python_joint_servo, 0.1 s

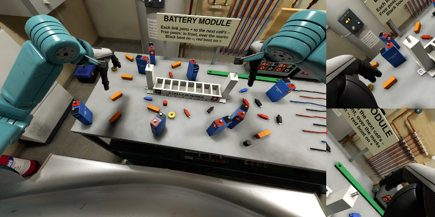R joints 74 48 -65 121 37 -100 60, 509 -251 223, 9 -24 -97, 99 -10 12, 96, tips 15 -12 123, 24 105 124, 6 106 125. L joints 39 45 -24 132 40 -102 45, 445 250 191, 0 0 -100, -100 0 0, 96, tips 15 12 123, 24 -105 124, 6 -106 125. Torso joints 360. Base. Camera 118 9 540, 51 7 -86, 14 -99 0
right.servo_j([1.300, 0.845, -1.130, 2.112, 0.640, -1.749, 1.049])
right.gripper.move(0.096)
right.move_thumb(0.015, -0.012, 0.123)
right.move_index(0.024, 0.105, 0.124)
right.move_middle(0.006, 0.106, 0.125)
left.servo_j([0.674, 0.794, -0.419, 2.301, 0.695, -1.782, 0.782])
left.gripper.move(0.096)
left.move_thumb(0.015, 0.012, 0.123)
left.move_index(0.024, -0.105, 0.124)
left.move_middle(0.006, -0.106, 0.125)
torso.move(0.360)
base.move(0.000, 0.000, 0.000)

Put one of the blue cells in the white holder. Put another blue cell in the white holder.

right.servo_j([1.469, 1.009, -1.250, 2.070, 0.800, -1.703, 1.197])
right.move_index(0.023, 0.106, 0.124)
left.servo_j([0.677, 0.793, -0.418, 2.302, 0.697, -1.786, 0.782])
left.move_index(0.023, -0.106, 0.124)
torso.move(0.359)
